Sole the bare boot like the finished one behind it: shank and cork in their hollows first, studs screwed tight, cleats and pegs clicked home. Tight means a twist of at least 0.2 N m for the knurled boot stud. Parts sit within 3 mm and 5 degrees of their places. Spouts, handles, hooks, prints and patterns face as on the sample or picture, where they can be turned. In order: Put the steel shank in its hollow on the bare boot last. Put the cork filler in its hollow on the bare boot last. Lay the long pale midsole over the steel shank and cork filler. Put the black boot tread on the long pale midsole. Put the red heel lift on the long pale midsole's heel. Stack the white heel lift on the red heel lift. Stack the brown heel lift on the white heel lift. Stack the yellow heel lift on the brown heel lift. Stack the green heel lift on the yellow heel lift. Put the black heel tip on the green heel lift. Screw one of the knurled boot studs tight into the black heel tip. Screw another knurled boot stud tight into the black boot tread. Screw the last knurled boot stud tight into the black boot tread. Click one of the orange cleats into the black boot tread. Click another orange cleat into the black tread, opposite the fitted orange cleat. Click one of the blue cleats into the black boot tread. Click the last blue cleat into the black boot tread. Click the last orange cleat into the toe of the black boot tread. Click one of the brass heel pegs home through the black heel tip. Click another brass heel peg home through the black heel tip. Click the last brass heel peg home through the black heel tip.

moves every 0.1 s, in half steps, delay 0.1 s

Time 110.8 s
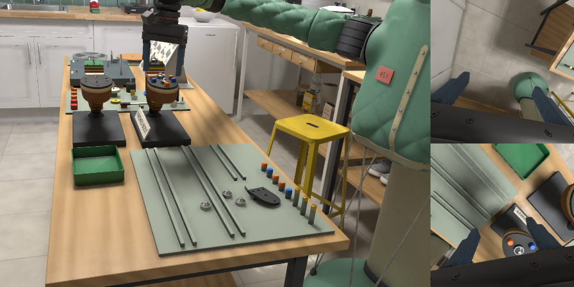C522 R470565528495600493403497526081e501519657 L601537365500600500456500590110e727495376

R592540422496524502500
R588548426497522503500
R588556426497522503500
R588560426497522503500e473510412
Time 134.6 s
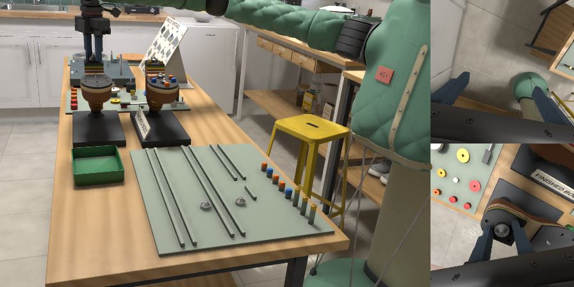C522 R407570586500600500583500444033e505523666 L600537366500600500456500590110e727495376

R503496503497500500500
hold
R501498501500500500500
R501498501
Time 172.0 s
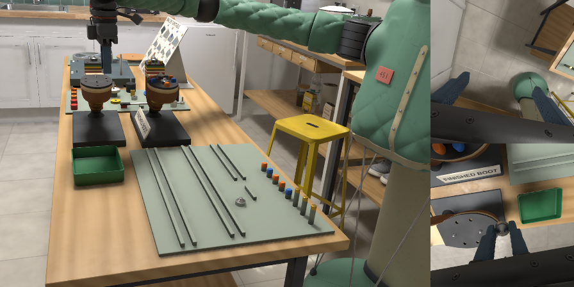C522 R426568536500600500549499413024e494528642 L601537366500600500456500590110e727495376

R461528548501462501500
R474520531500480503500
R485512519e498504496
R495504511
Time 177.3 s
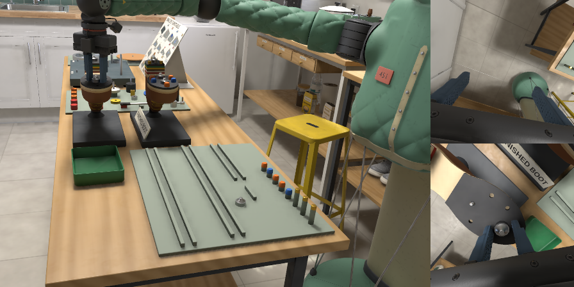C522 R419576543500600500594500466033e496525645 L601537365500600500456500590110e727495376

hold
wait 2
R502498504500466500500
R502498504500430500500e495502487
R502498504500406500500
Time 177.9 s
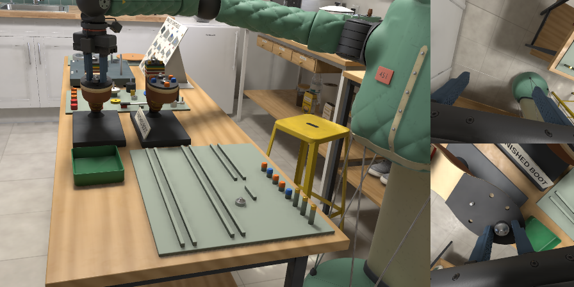C522 R419577543500600500598500481033e496525645 L601537366500600500456500590110e727495376

R500496503500394500500
R500498503500388500500
R501498501500388500500
R503500503500390500500e495506487
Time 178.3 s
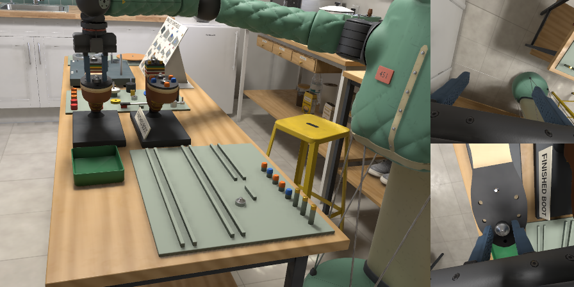C522 R419576543500600500584500554033e495526645 L601537366500600500456500590110e727495376

R502498504499388501500
R500496503499388501500
R500498503500388500500
R501498501500386500500
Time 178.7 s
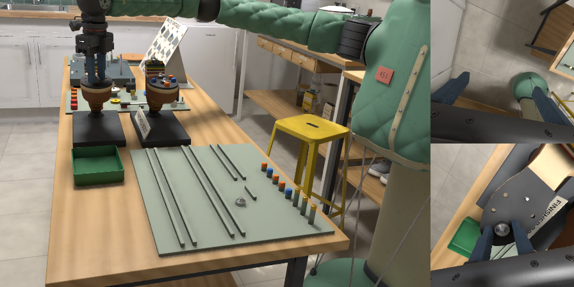C522 R419576544500600500529500596033e496527645 L601537366500600500456500590110e727495376

R500498503500388500500e497504489
R502498504500388500500
R503496503500386500500
R503498503500386500500
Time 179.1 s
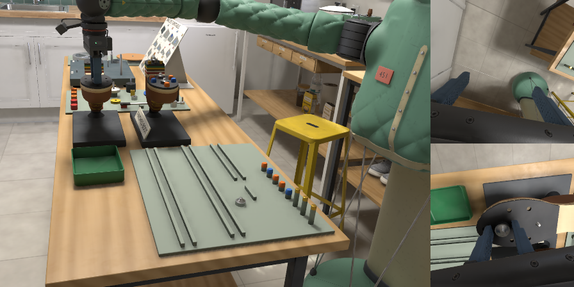C522 R419576544500600500450500587033e495528645 L601537366500600500456500590110e727495376

R500498503500386500500
R500500503500386500500e497502489
R500498503500388500500
R503496503500386500500
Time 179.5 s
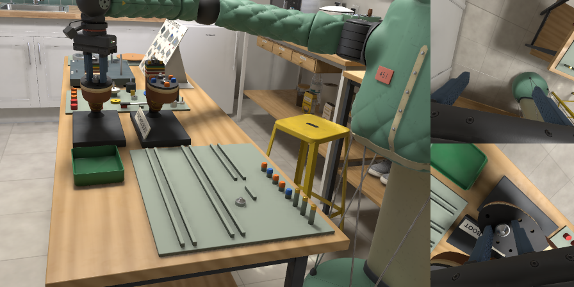C522 R419577543500600500403500523033e495529645 L601537366500600500456500590110e727495376

R503498503500386500500
R500498503500388500500
R500496503499388499500
R500498503499388499500e497504489
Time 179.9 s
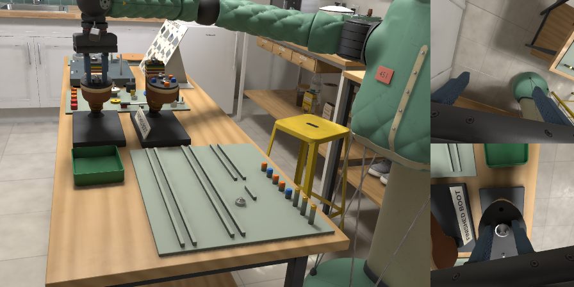C522 R419576543500600500423500436033e495530645 L601537366500600500456500590110e727495376

R500498503500388500500
R500498503500386500500
R503498503500390500500
R503498503499400501500
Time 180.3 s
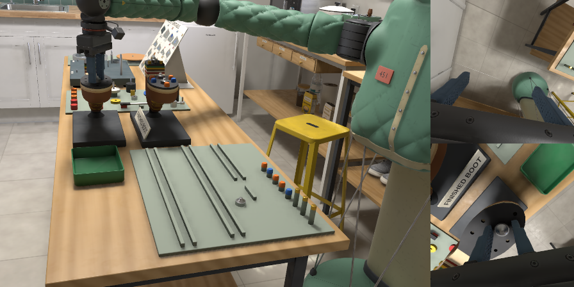C522 R419576543500600500494500400033e495531645 L601537366500600500456500590110e727495376

R500498503499416501480e495502487
R500498503500450500500
R501496501500480500500
R503496503500496500500
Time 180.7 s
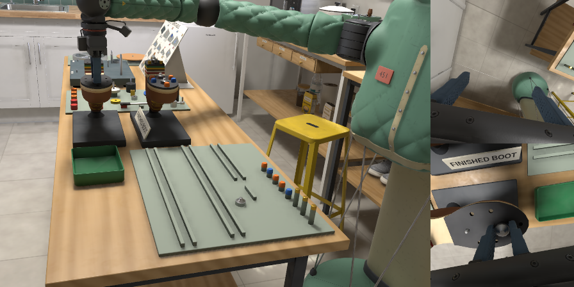C522 R419577544500600500541500409023e495531645 L601537366500600500456500590110e727495376

hold
hold
R503496503500534500500
R503496503500570500500
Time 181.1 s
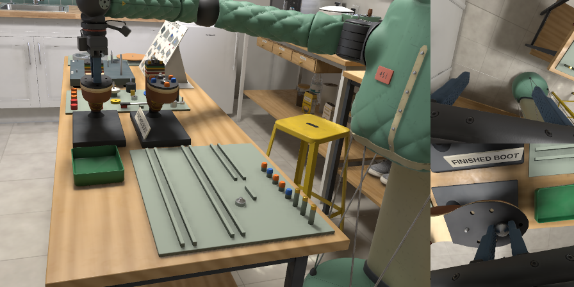C522 R419577544500600500543500410022e495531645 L600537366500600500456500590110e727495376

R503496503500596500500
R503496503500606500500
R503496503500612500500e494498483
R501496501500616500500
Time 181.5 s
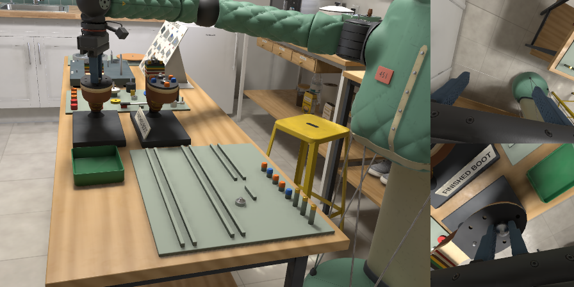C522 R419577544500600500483500401022e495531646 L601537366500600500456500590110e727495376

R501496501500614500500
R501496501499612499500e495496485
R501496501499614499500
R501496501500612500500
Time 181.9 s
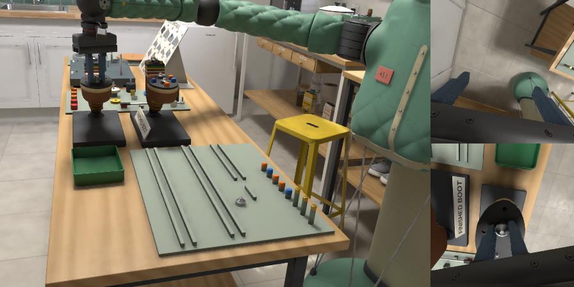C522 R419577544500600500411500455022e495529645 L601537366500600500456500590110e727495376

R501496501500612500500
R501496501500614500500e495494485
R501496501500614500500
R501496501500612500500
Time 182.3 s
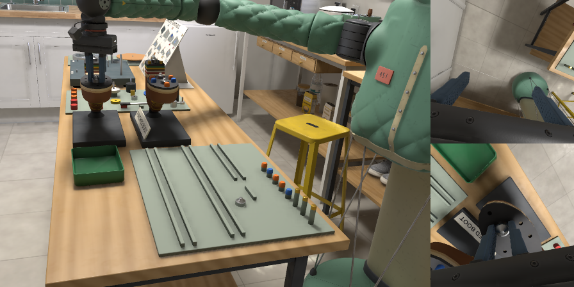C522 R419577544500600500403500524022e495529645 L601537366500600500456500590110e727495376

R501496501500614500500
R501496501500612500500
R501496501500612500500e495496485
R501496501500612500500
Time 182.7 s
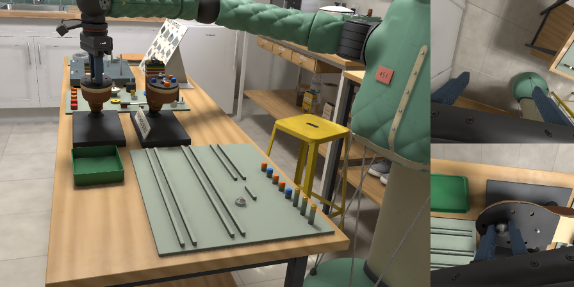C522 R419577544500600500460500592022e495528645 L601537366500600500456500590110e727495376

R501496501500612500500
R501496501500614500500
R501496501500612500500e497494486
R501496501499612501500
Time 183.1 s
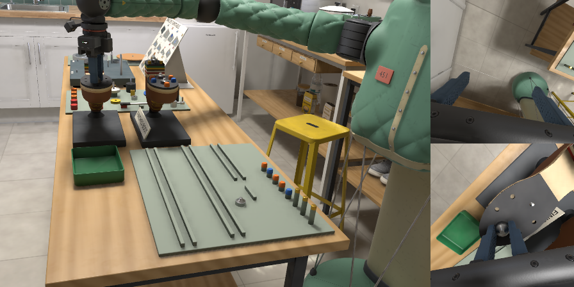C522 R419577544500600500530500596022e495527645 L601537366500600500456500590110e727495376

R501496501499614501500
R501496501500610500500
R501496501499610499500e495496485
R501496501497610500500
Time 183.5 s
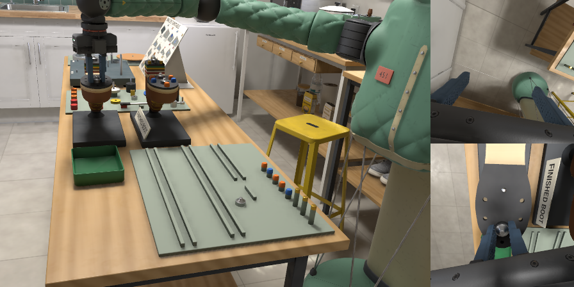C522 R419577544500600500590500545022e496526645 L601537366500600500456500590110e727495376

R501496501500600500500
R503496503500588500511
R501496501500554500500
hold
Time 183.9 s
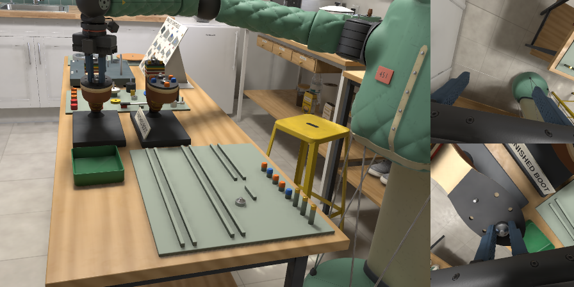C522 R419577544500600500596500474022e496525645 L601537366500600500456500590110e727495376

hold
R502498504
hold
hold
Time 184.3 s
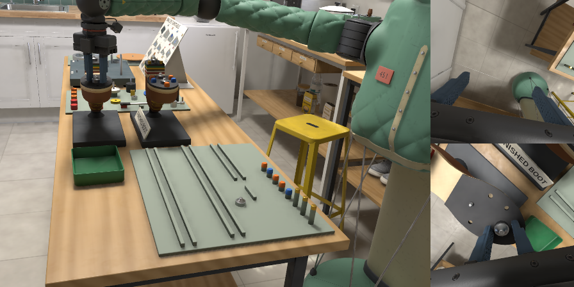C522 R419577543500600500594500466033e496525645 L601537366500600500456500590110e727495376

hold
R500496503499466501500
R502496504499430501500e494502486
R502498504500404500500
R501498501500394500500
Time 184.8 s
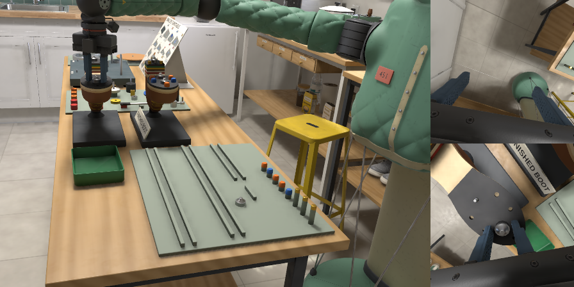C522 R419577544500600500599500489033e496525645 L601537366500600500456500590110e727495376

R501498501500390500500
R502498504500388500500
R502500504500386500500e494506486
R500498503500388500500
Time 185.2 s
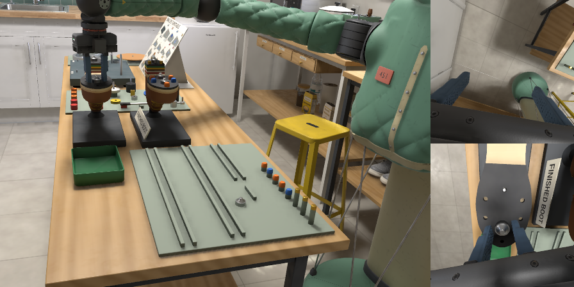C522 R419577544500600500578500562033e496526645 L601537366500600500456500590110e727495376

R501496501500388500500
R503498503500386500500
R500498503499386501500
R500498503499386501500e494506486
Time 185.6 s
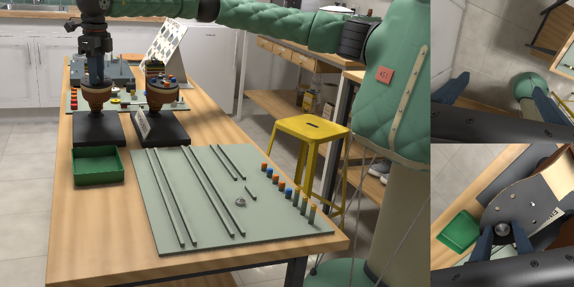C522 R419577543500600500498500600033e495528645 L601537365500600500456500590110e727495376

R502498504500386500500
R503496503500388500500
R501498501500390500500
R501498501500390500500e495508487
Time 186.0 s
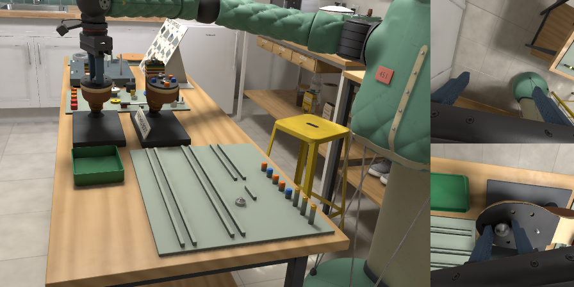C522 R419577543500600500426500567033e495529645 L601537366500600500456500590110e727495376

R500498503500386500500
R502496504500386500500
R502498504500386500500e495506487
R500498503500386500500
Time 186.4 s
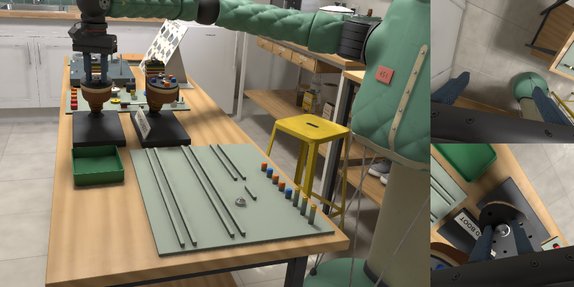C522 R419577543500600500400500503033e495530645 L601537366500600500456500590110e727495376

R500498503500388500500
R501498501500386500500
R501498501500386500500e497506489
R502498504500390500500
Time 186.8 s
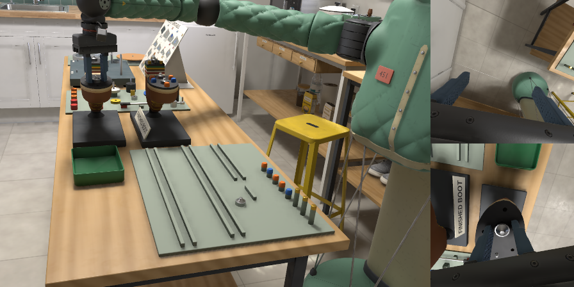C522 R419577543500600500437500422033e495530645 L601537366500600500456500590110e727495376

R502496504500386500500
R500498503500390500500
R501498501500400500500e494502483
R501498501500416500480
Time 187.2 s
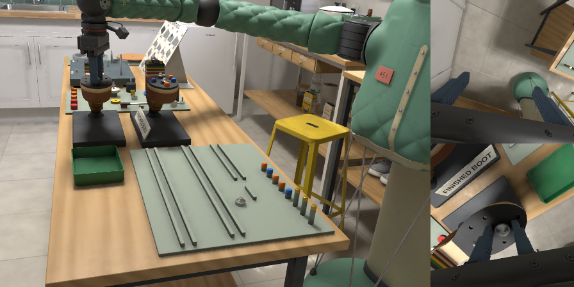C522 R419577544500600500503500400033e495531645 L601537366500600500456500590110e727495376

R503496503500448500500
hold
R501498501
hold
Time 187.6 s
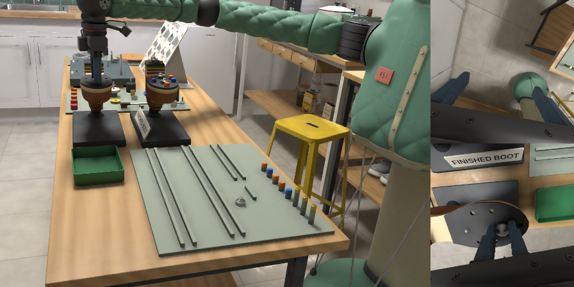C522 R419577544500600500542500409022e495531645 L601537366500600500456500590110e727495376

hold
R501498501499534499500
R501498501499570499500
R501498501500594500500
R501498501500606500500e497500489
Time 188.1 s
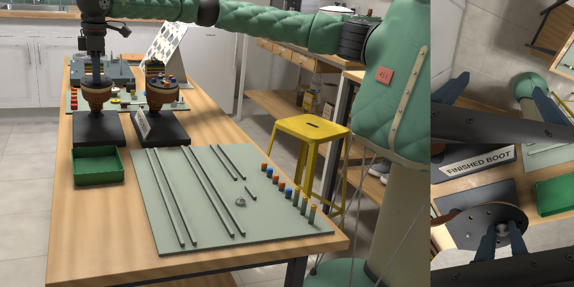C522 R419577544500600500512500401022e495531645 L601537366500600500456500590110e727495376

R501498501500612500500
R501498501500612500500
R501498501500612500500e495498485
R501498501500612500500
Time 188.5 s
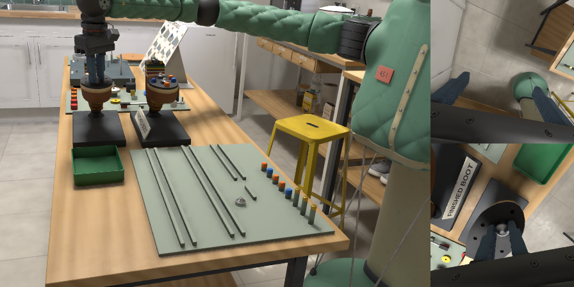C522 R419577544500600500445500417022e495531645 L601537366500600500456500590110e727495376

R501498501500610500500
R501498501500612500500e498500490
R501498501499614501500
R501498501499612501500
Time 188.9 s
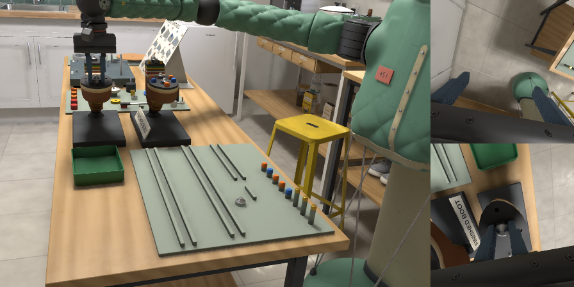C522 R419577544500600500401500483022e495530645 L601537366500600500456500590110e727495376

R501498501500612500500e498500490
R501498501500614500500
R501498501500612500500
R501498501500614500500e495496485
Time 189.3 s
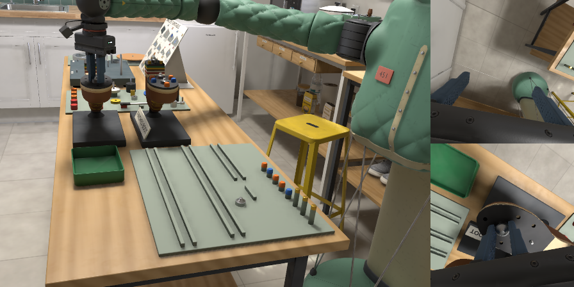C522 R419577544500600500427500568022e495529645 L601537366500600500456500590110e727495376

R501498501500612500500
R501498501500614500500
R501498501500610500500
R501498501500612500500e497498489
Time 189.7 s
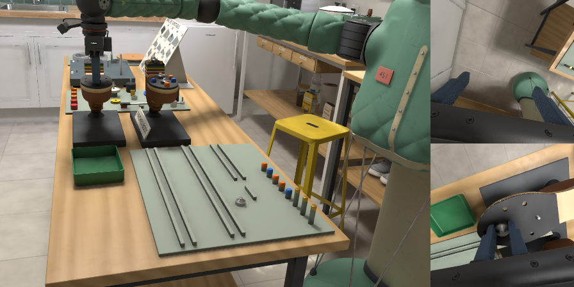C522 R419577544500600500499500600022e495528645 L601537366500600500456500590110e727495376

R501498501500614500500
R501498501500614500500
R501498501500612500500e497496486
R501498501500612500500
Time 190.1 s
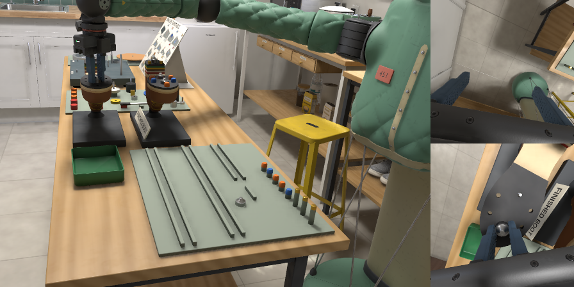C522 R419577544500600500572500569022e496526645 L601537366500600500456500590110e727495376

R501498501500612500500
R501498501500610500500
R501498501500602500500e495494485
R501498501500586500511
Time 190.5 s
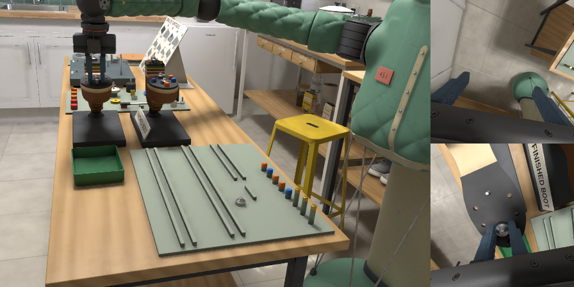C522 R419577544500600500600500506022e496526645 L601537366500600500456500590110e727495376

R501498501500552500500
R501498501500520500500
hold
hold
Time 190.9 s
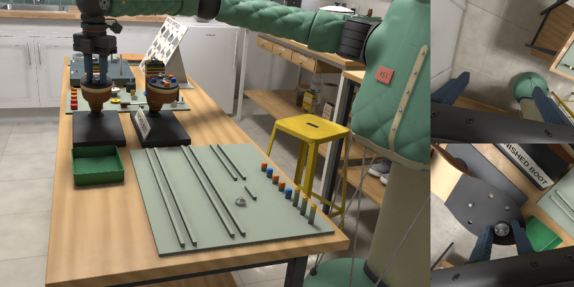C522 R419577543500600500594500466033e496524645 L601537365500600500456500590110e727495376

hold
hold
hold
R502498504
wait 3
R502498504500466500500
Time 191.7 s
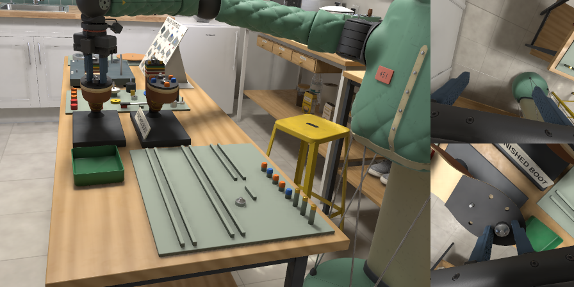C522 R419577544500600500594500466033e496524645 L601537366500600500456500590110e727495376

R502498504500430500500
R501498501500406500500
R501496501499394499500e495508487
R501498501500388500500
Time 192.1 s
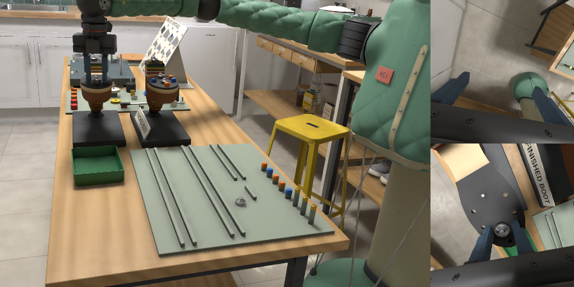C522 R419577544500600500597500526033e496526645 L601537366500600500456500590110e727495376

R502498504499386501500
R502498504500386500500
R500498503500386500500e495508487
R501498501500390500500
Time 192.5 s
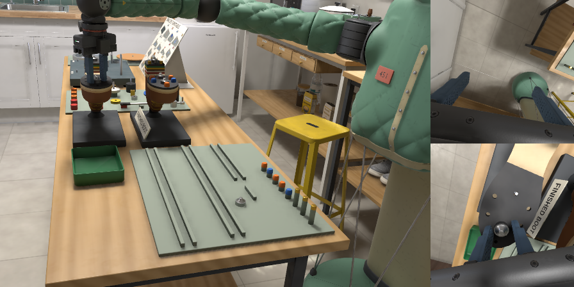C522 R419577544500600500556500583033e496527646 L601537366500600500456500590110e727495376

R500498503499388501500
R500498503499388501500
R502498504500388500500e495506487
R503496503500386500500
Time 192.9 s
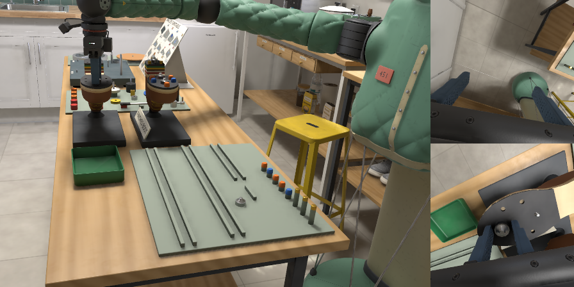C522 R419577544500600500478500597033e495528646 L601537366500600500456500590110e727495376

R501496501500388500500
R501498501500386500500
R500500503500388500500e494504483
R502498504500388500500
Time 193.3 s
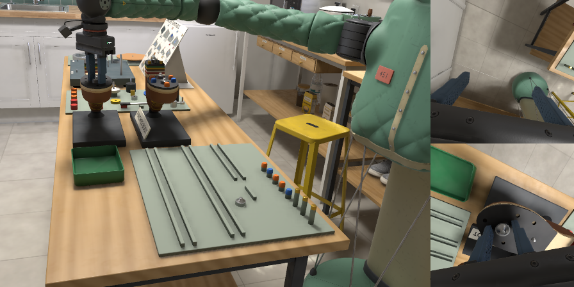C522 R419577544500600500414500550033e495529645 L601537366500600500456500590110e727495376

R502496504500390500500
R502496504500388500500
R500498503500386500500
R501498501500388500500e495506487
